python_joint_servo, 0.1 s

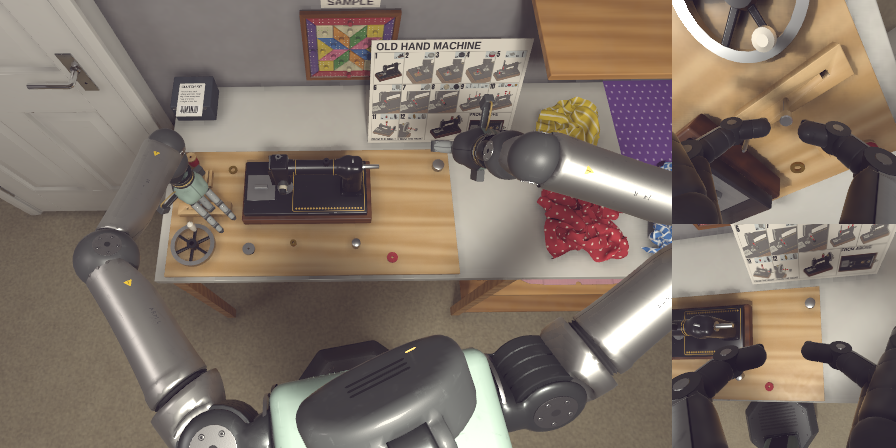R joints 139 57 -116 129 -75 -3 -101, 542 -269 377, 57 0 -82, -13 -99 -9, 28, tips 0 -24 129, 23 99 133, 0 22 131, -23 101 131. L joints 93 32 -119 59 -67 16 -21, 650 341 80, 0 0 -100, 77 64 0, 22, tips 0 21 129, 23 -102 129, 0 -19 131, -23 -103 129. Torso joints 765. Base. Camera 119 55 1199, 34 -5 -94, -18 -98 -1
right.servo_j([2.426, 0.997, -2.026, 2.247, -1.301, -0.046, -1.768])
right.gripper.move(0.028)
right.move_thumb(0.000, -0.024, 0.129)
right.move_index(0.023, 0.099, 0.133)
right.move_middle(0.000, 0.022, 0.131)
right.move_ring(-0.023, 0.101, 0.131)
left.servo_j([1.632, 0.561, -2.079, 1.031, -1.174, 0.283, -0.363])
left.gripper.move(0.022)
left.move_thumb(0.000, 0.021, 0.129)
left.move_index(0.023, -0.102, 0.129)
left.move_middle(0.000, -0.019, 0.131)
left.move_ring(-0.023, -0.103, 0.129)
torso.move(0.765)
base.move(0.000, 0.000, 0.000)

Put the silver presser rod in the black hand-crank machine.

right.move_index(0.023, 0.103, 0.129)
right.move_middle(0.000, 0.021, 0.131)
right.move_ring(-0.023, 0.103, 0.129)
left.servo_j([1.610, 0.556, -2.079, 1.017, -1.159, 0.278, -0.362])
left.move_thumb(0.000, 0.022, 0.129)
left.move_index(0.023, -0.102, 0.130)
